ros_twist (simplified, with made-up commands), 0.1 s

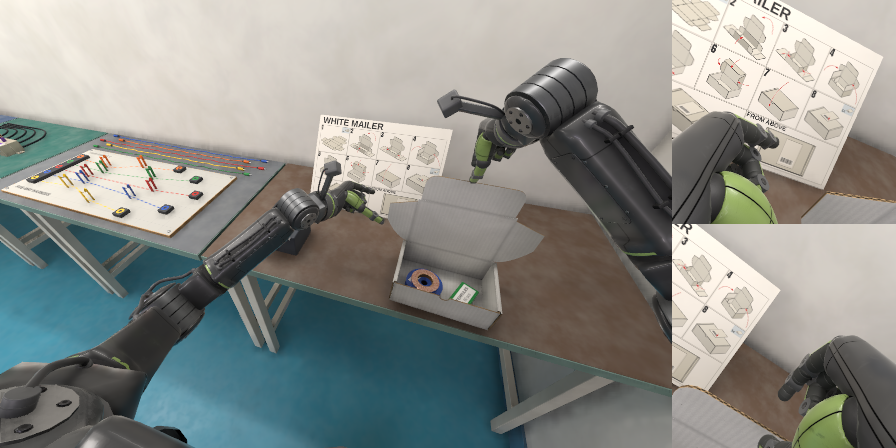R 620 -96 1163, 21 0 -98, 98 -4 21, 19, tips 15 23 124, 15 71 125, 6 43 74, -10 40 66, -22 39 59. L 623 92 1027, 33 -82 -46, -93 -38 1, 72, tips 15 12 123, 15 -106 124, 6 -43 75, -10 -40 66, -21 -39 60. Base. Head 18 42. Camera 104 26 1426, 71 23 -67, 31 -95 0

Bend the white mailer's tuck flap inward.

right_twist: {linear: {x: 0.019, y: -0.011, z: -0.101}, angular: {x: 0.00, y: 0.00, z: 0.00}}
right_gripper: {position: 0.014}
right_thumb: {thumb_x: -0.001, thumb_y: 0.061, thumb_z: 0.000}
right_index: {index_x: 0.002, index_y: -0.052, index_z: 0.000}
right_middle: {middle_x: 0.000, middle_y: 0.000, middle_z: 0.000}
right_ring: {ring_x: 0.000, ring_y: 0.000, ring_z: 0.000}
right_little: {little_x: 0.000, little_y: 0.000, little_z: 0.000}
left_twist: {linear: {x: -0.005, y: -0.010, z: -0.002}, angular: {x: 0.00, y: 0.00, z: 0.00}}
left_gripper: {position: 0.062}
left_thumb: {thumb_x: 0.000, thumb_y: -0.131, thumb_z: 0.020}
left_index: {index_x: 0.004, index_y: 0.062, index_z: 0.021}
left_middle: {middle_x: 0.000, middle_y: 0.000, middle_z: 0.000}
left_ring: {ring_x: 0.000, ring_y: 0.000, ring_z: 0.000}
left_little: {little_x: 0.000, little_y: 0.000, little_z: 0.000}
cmd_vel: {linear: {x: 0.000, y: 0.000}, angular: {z: 0.00}}
head: {pan: 0.00, tilt: 0.00}
